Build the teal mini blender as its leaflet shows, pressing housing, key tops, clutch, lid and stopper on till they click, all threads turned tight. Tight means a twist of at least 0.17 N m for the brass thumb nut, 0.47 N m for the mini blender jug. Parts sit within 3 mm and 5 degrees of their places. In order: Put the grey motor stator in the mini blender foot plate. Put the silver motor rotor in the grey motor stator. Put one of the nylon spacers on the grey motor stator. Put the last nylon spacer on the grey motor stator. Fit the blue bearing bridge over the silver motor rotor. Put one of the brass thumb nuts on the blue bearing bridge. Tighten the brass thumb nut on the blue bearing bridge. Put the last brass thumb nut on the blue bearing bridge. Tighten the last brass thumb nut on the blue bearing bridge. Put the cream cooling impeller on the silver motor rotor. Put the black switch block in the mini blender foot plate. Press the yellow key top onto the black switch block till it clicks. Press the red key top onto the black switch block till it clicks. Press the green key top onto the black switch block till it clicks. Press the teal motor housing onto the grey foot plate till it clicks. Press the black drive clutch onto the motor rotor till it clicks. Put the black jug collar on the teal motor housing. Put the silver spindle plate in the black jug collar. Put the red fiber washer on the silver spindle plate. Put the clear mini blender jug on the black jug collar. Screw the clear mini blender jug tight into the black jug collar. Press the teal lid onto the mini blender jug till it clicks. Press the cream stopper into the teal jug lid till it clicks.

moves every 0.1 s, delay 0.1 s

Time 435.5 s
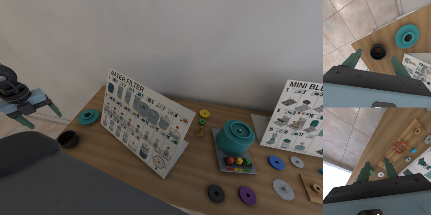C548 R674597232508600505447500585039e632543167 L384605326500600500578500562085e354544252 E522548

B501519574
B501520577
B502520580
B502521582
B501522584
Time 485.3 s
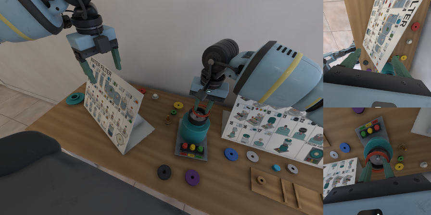C548 R540597331500600500407500536031e588543272 L455560341500600500559500580089e390529309 E522548

hold
hold
hold
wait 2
R501501499
hold
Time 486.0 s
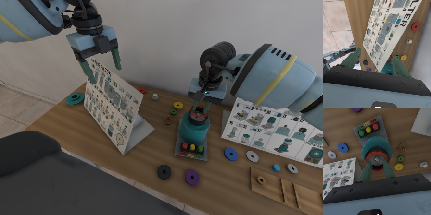C548 R539597332500600500407500536031e588544272 L455560341500600500559500580089e390529309 E522548

hold
hold
R500503501
R500507502
R500510501
R500510501
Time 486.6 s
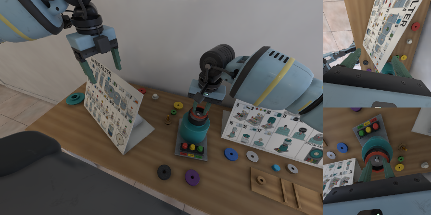C548 R540600332500600500407500536031e588545272 L455560341500600500559500580089e390529309 E522548

R500513500
R500515500
R500514500
R500510500
R500505500
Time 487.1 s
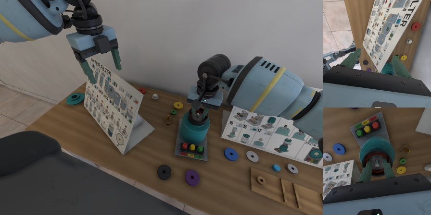C548 R540607332500600500407500536031e587549272 L455560341500600500559500580089e390529309 E522548

hold
R500501500
hold
R500501500500500500497
R500500500
R500499500500500500497
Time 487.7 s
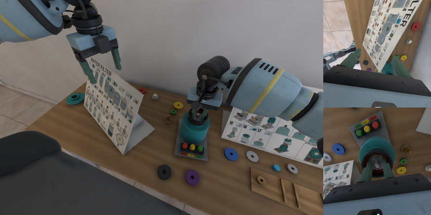C548 R540607332500600500407500536028e587549272 L455560341500600500559500580089e390529309 E522548

hold
R500499500500500500497
hold
hold
R500492500 L507502504500500500521
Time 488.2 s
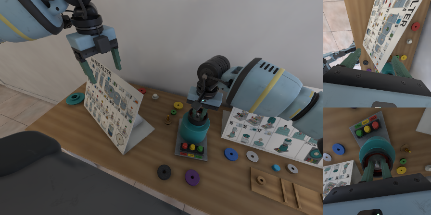C548 R540607332500600500407500536022e587549272 L455560341500600500559500580089e390529309 E522548

R500483499 L516503510
R503470498500503500500 L529506517
R508460494500507500500 L539509523
R518458487500510500500 L545510526e541495519
R528463480500512500500e530477483 L544509526501500500500
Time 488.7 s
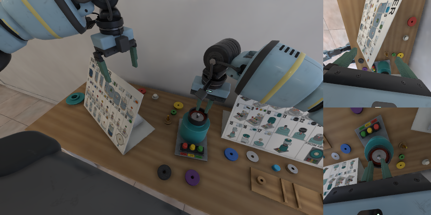C548 R543590329501600501410500544022e592540270 L471564351500600499559501580110e406528317 E522548

R535469474500513500500e536481478 L534506520
R537472472500513500500 L522504512
R539477470499514500500 L509503506
R540477471499514500500
R540481470499513501500 L500500500
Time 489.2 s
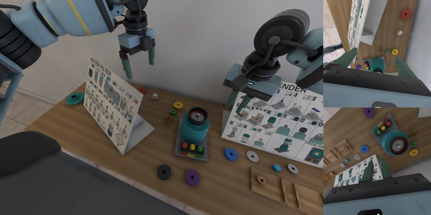C548 R561577316501600501422500563022e608533259 L482565357500600500559500580110e416527321 E522548

R541483470500513500500
R542484470500513500500
R542485469499513500500
R542486469499514500500e524495462
R542487470499514500500e521495460
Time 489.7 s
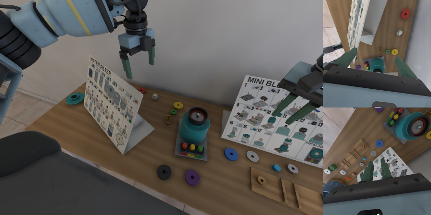C548 R586567298500600501442500582022e627531236 L482565357500600500559500580110e416527321 E522548

R542488469499513500500
R542489469500513500500
R541489470500513500500
R539490472500512500500
R530493478499509500500
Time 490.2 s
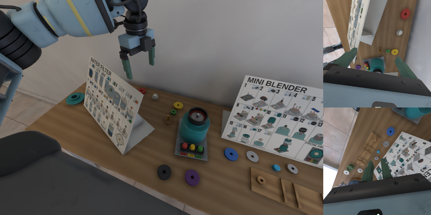C548 R606562283500600501462499592022e634531218 L482566357500600500559500580110e416527321 E522548

R519496486499506500500
R508498494
R502499499
hold
hold
hold
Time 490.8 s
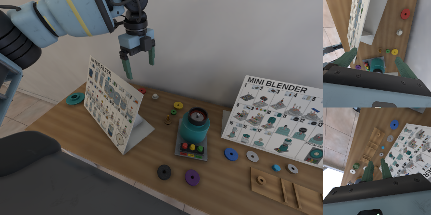C548 R613560278500600500469500595022e637532210 L482565357500600500559500580110e416527321 E522548

B500499500
R500500500 B501497499
B501495498
B502492498
B502490497
B502487496
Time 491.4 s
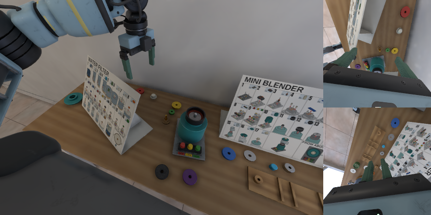C548 R613560278500600500469500595022e637532210 L482565357500600500559500580110e416527321 E522548

B503485495
B503483495
B504481494
B504479494
B505478493
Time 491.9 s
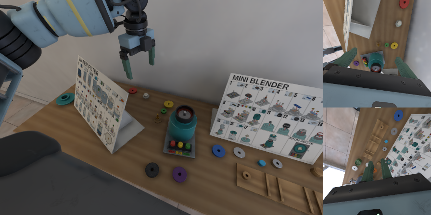C548 R613560278500600500469500595022e636532211 L482566357500600500559500580110e415527321 E522548

B505476492
B505473492
B505471492
B505470491
B506469490
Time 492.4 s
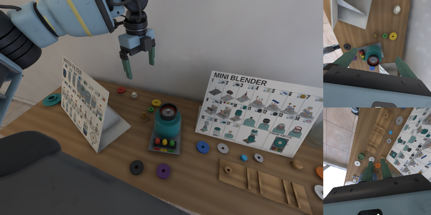C548 R613560278500600500469500595022e636532210 L482565357500600500559500580110e416527321 E522548

B507467490
B507466489
B506465489
B507463489
B507462488
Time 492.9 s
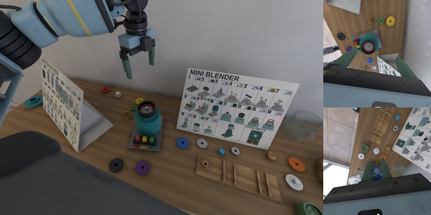C548 R613560278500600500469500595022e634532211 L482566357500600500559500580110e414527321 E522548

B507461488
B507461488
B508460488
L500500500 B508460487
B508459487
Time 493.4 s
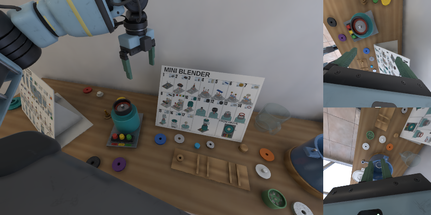C548 R613560278500600500469500595022e634532212 L482565357500600500559500580110e414527321 E522548

B507459488
B507459488
B508459487
B508459487
B508460488
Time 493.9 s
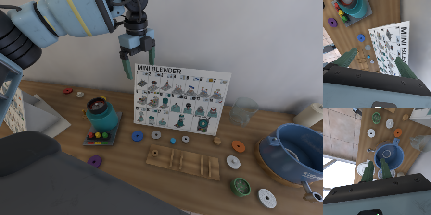C548 R613560278500600500469500595022e637532210 L482566357500600500559500580110e416527321 E522548

B507460488
B507461488
B507461488
B507462488
B507463488
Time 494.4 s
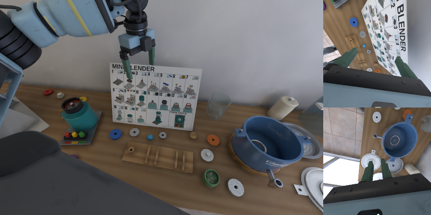C548 R613560278500600500469500595022e636532210 L482566357500600500559500580110e416527321 E522548

B507464489
B507465489
B507467490
B506468490
B506469491
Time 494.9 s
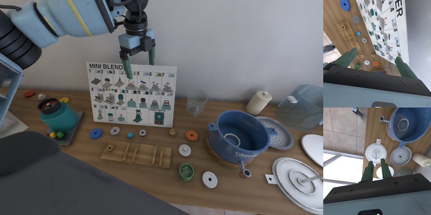C548 R613560278500600500469500595022e636532210 L482566357500600500559500580110e416527321 E522548

B505471491
B505473491
B505475492
B505476493
B504478494
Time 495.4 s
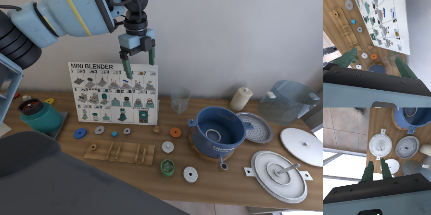C548 R613560278500600500469500595022e637532210 L482566357500600500559500580110e416527321 E522548

B504480494
B503483494
B503485495
B503487496
B502489497
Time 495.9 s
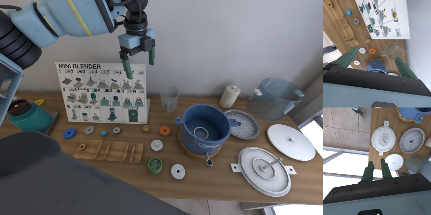C548 R613560278500600500469500595022e637532210 L482566357500600500559500580110e416527321 E522548

B502491497
B501493498
B501496499
hold
hold
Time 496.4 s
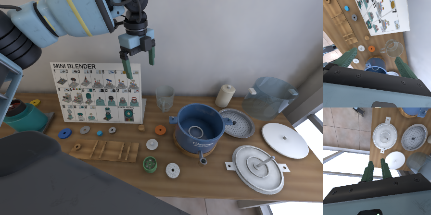C548 R613560278500600500469500595022e636532211 L482565357500600500559500580110e416527321 E522548

L502505503
L507511505
L514521510
L519529514
L522536517
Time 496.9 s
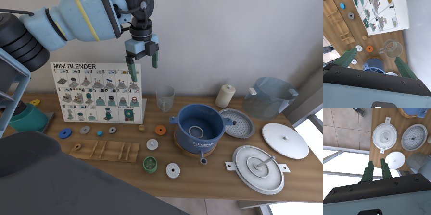C548 R613560278500600500469500595022e637532210 L487574361500600500559500580110e422531323 E522548

L524537519
L524537519
L524537518
L523536518
L521532516
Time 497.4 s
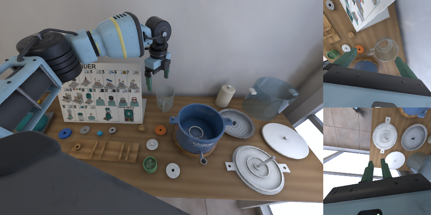C548 R613560278500600500469500595022e637532210 L498592370500600499559501581110e435538325 E522548

L515524512
L510515508
L505506504502500499500
L501502501
hold
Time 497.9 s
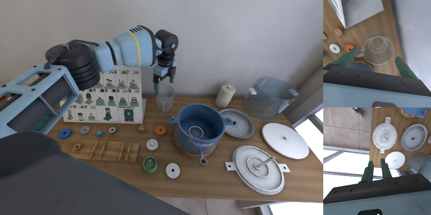C548 R613560278500600500469500595022e636532210 L504601375500600501559499581110e445544325 E522548

hold
L503506501
L505513502499500500500
L504519502
L501519501
